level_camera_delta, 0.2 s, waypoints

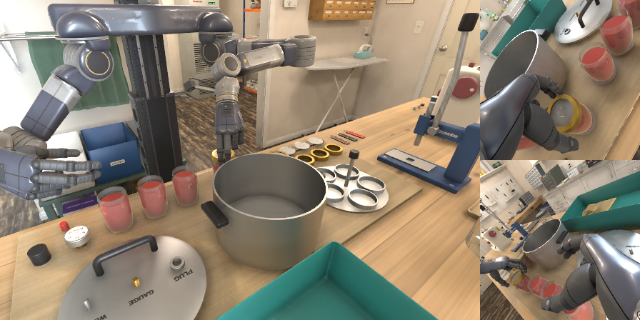R -297 246 416, 62 34 71, 75 0 -66, 80, tips 15 -1 125, 24 94 125, 7 94 125, -10 40 66, -22 39 59. L -44 346 631, 0 100 1, -9 -1 100, 81, tips 15 1 125, 24 -94 126, 6 -95 125, -10 -40 66, -22 -39 60. Base. Camera 450, 0 50 86, 100 0 0

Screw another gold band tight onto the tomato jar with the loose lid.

R500500500500500500501t500500500i500500500m500500500r500500500l500500500 L500499499500447499481t500489500i500511500m500512500r500500500l500500500 B500500500
